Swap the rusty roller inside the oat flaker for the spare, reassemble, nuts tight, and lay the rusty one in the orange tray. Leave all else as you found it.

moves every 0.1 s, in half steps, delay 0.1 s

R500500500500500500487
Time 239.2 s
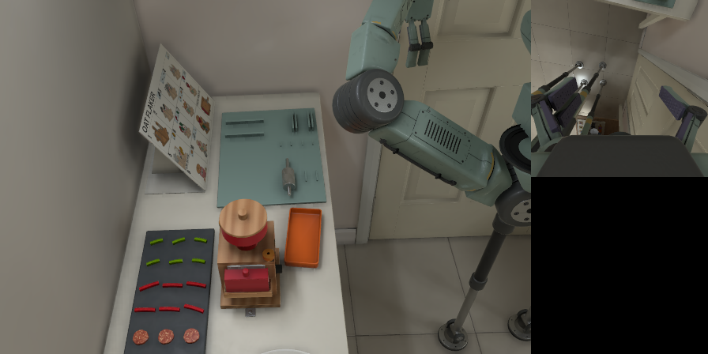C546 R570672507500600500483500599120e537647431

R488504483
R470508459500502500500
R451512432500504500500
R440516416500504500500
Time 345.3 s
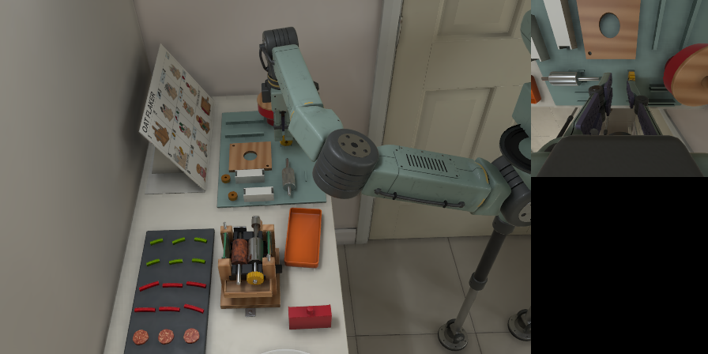C546 R499721497500600500498500600024e527667411

R479462400e523478421
R478468398499502498539e526482423
R476470397
R476472397
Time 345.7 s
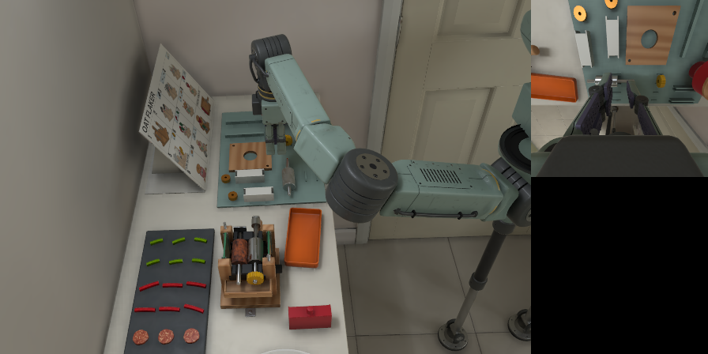C546 R494714476500600501499499600028e533664394

R476472397
R477476396498500501500
R477478394
R477478396
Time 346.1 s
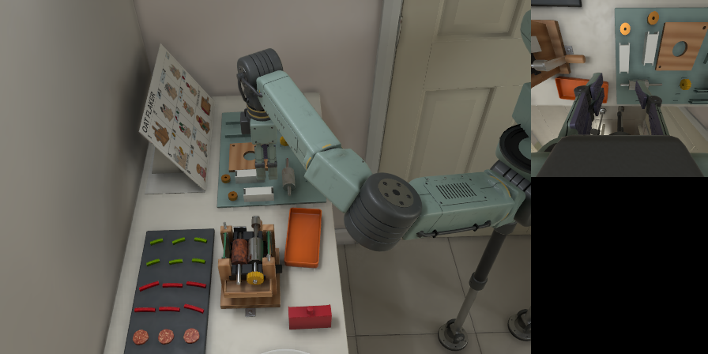C546 R490709454500600500499500600062e539663380

R475478395
R475482395
R475484395
R476486392
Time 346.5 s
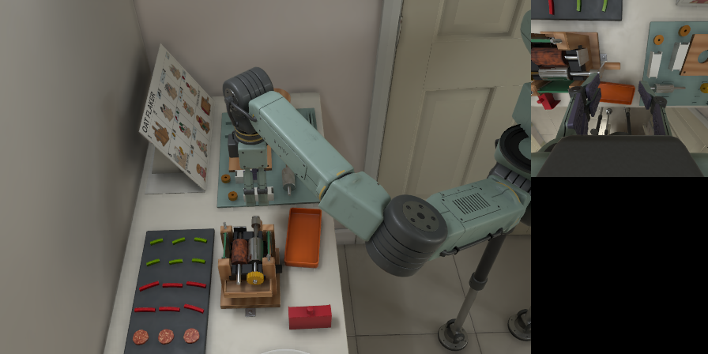C546 R484705433500600500499500600063e546663369

R476490392
R477496396500502500500
R478502404
R483512428
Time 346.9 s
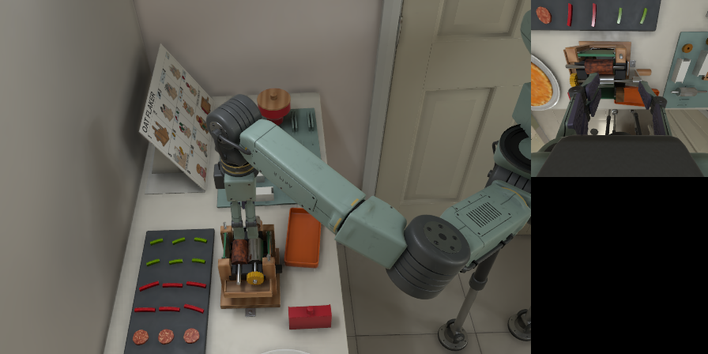C546 R480704412500600501500499600063e552666362

R491524457
R495526485498500501500
R499516498
hold
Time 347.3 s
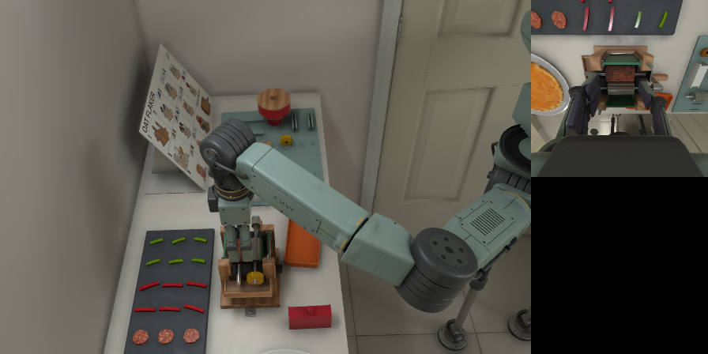C546 R478708406500600500500500600063e553668360

hold
hold
R501506502
R499514504
R499522503
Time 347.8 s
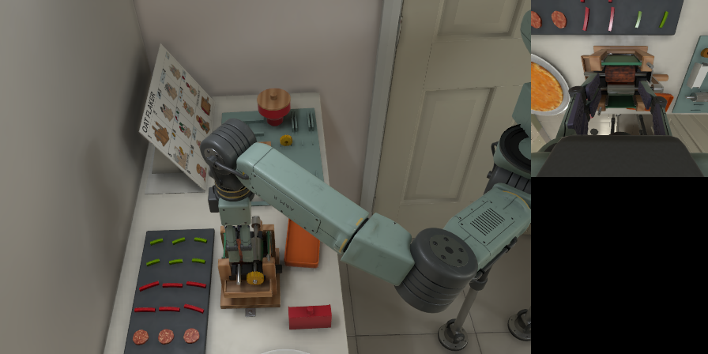C546 R479709406500600500500500600063e553668359

R501522502
R500520500
R500514500e500498500
R500508500
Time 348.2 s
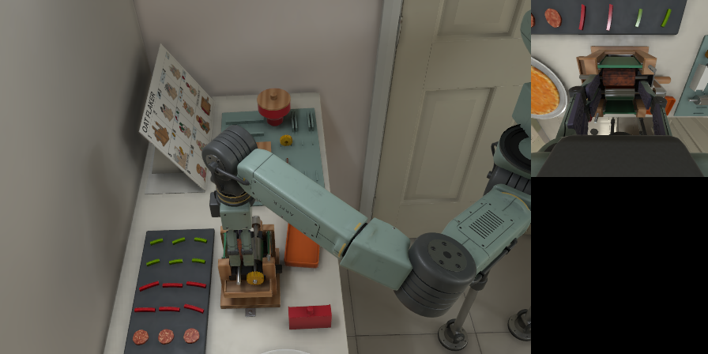C546 R478713407500600500500500600063e553670359

hold
hold
R500500500500500500480
hold
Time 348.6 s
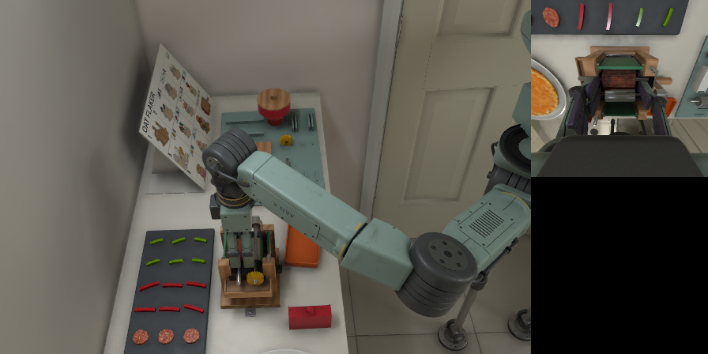C546 R479713407500600500500500600063e553669359

hold
hold
hold
hold
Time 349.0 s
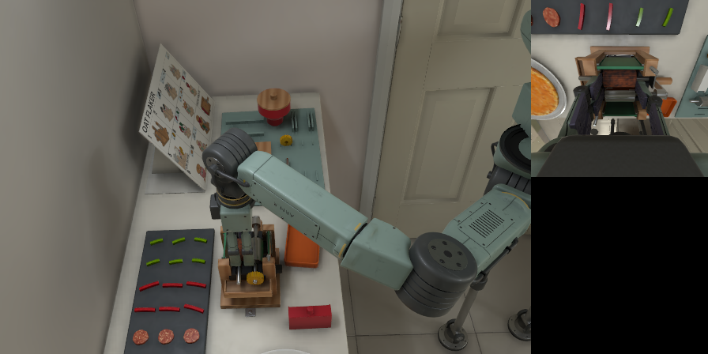C546 R479713407500600500500500600054e553669359

hold
hold
hold
hold
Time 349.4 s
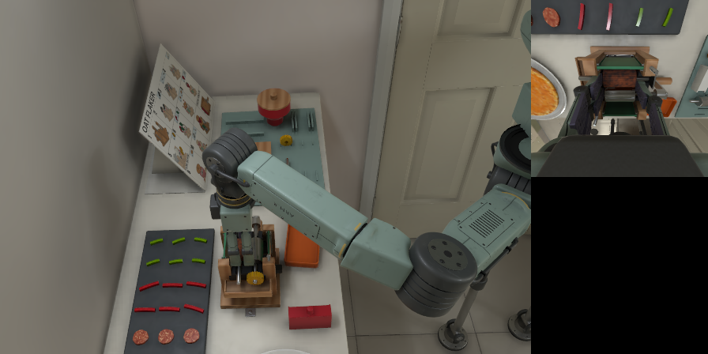C546 R479713407500600500500500600053e553669359

R500486500
R500476500
R500478500
R500488500
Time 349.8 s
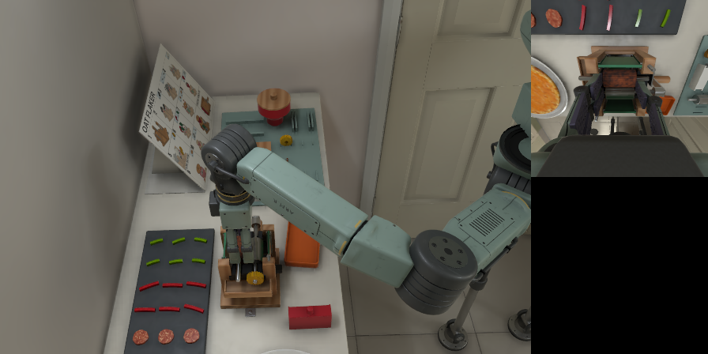C546 R479710407500600500500500600053e553668359

hold
hold
R500476500
R503456501
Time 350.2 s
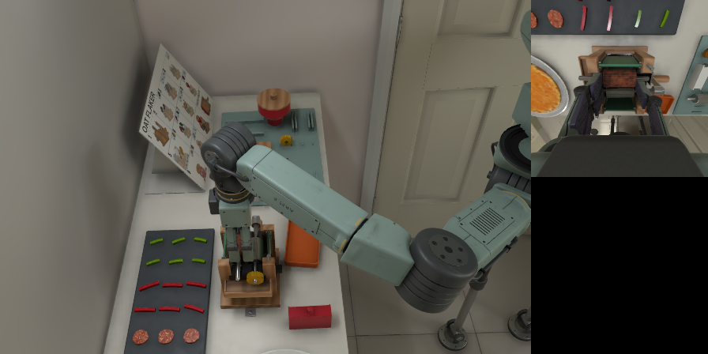C546 R478709407500600500500500600053e553667360

R510442518
R521448540
R536466568
R549484587
